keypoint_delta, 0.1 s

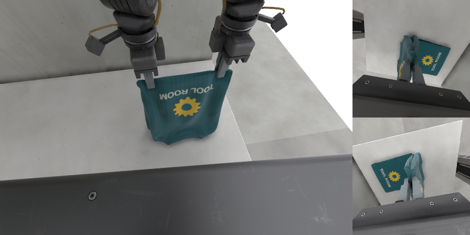R 124 301 312, 0 100 0, 20 0 -98, 8. L -71 302 272, 0 100 0, -20 0 98, 8. Base. Camera 1442, 0 88 47, 100 0 0

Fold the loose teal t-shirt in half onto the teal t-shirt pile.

R500501503499500504501500495 L500501503501500495499500504 B500500500
